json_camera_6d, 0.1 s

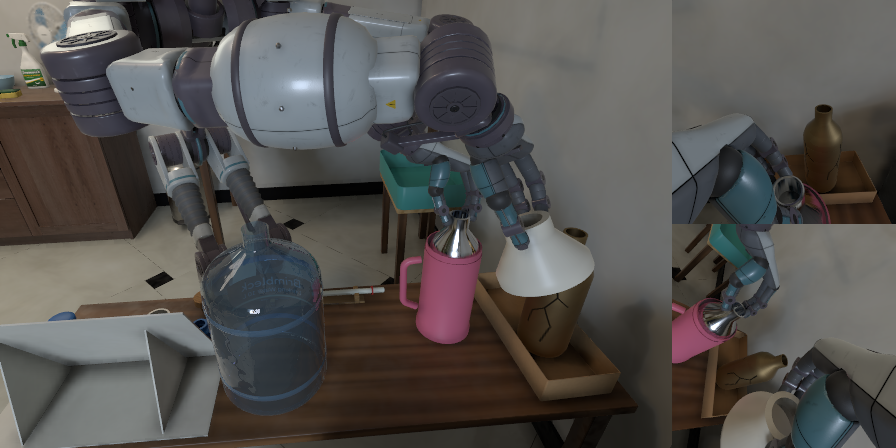R 265 -2 552, 43 88 20, 54 -43 72, 55, tips 21 19 153, 30 95 155, 6 94 154. L 255 -21 813, 17 98 12, -93 20 -31, 33, tips 22 -27 153, 30 -83 155, 6 -78 154. Camera 696, -2 -87 -50
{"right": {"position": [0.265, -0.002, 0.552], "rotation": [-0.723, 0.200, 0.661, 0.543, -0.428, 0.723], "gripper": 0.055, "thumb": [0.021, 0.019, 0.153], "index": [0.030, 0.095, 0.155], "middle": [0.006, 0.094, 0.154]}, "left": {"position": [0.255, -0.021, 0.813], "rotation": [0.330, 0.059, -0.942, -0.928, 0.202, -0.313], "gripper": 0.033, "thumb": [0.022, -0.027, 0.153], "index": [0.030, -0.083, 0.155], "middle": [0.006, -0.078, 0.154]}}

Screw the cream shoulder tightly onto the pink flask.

{"right": {"position": [0.266, -0.001, 0.552], "rotation": [-0.723, 0.200, 0.661, 0.543, -0.428, 0.723], "gripper": 0.040, "thumb": [0.022, 0.044, 0.149], "index": [0.029, 0.078, 0.152], "middle": [0.006, 0.086, 0.152]}, "left": {"position": [0.256, -0.017, 0.816], "rotation": [0.332, 0.065, -0.941, -0.928, 0.202, -0.314], "gripper": 0.033, "thumb": [0.022, -0.026, 0.154], "index": [0.031, -0.083, 0.155], "middle": [0.006, -0.079, 0.154]}}
